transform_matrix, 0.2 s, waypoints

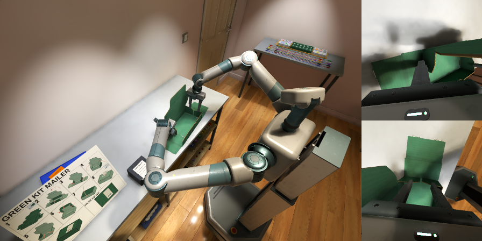R 648 -42 941, 1 0 -100, -97 -25 -1, 63. L 614 220 888, 20 -47 -86, 21 -84 51, 0. Base. Camera 53 751 1845, 47 -50 -73, -71 -71 4
right matrix: 0.252 -0.968 0.010 0.648 -0.968 -0.252 0.002 -0.042 0.001 -0.010 -1.000 0.941; gripper: 0.063
left matrix: 0.957 0.206 0.202 0.614 0.279 -0.836 -0.472 0.220 0.072 0.508 -0.858 0.888; gripper: 0.000
base: 0.000 0.000 0.000

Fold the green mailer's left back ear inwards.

right matrix: 0.254 -0.967 -0.001 0.649 -0.967 -0.254 0.005 -0.042 -0.006 0.000 -1.000 0.925; gripper: 0.065
left matrix: 0.945 0.188 0.268 0.617 0.288 -0.868 -0.405 0.175 0.157 0.460 -0.874 0.884
